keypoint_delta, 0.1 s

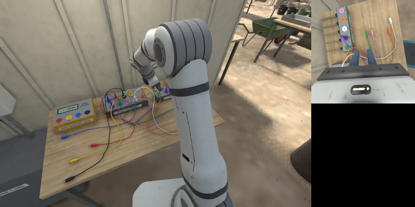R 20 514 619, 42 88 22, 32 9 -94, 24. Base. Camera 732, 0 72 69, 100 0 0

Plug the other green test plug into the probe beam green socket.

R519547474534476514539474516 B500500500
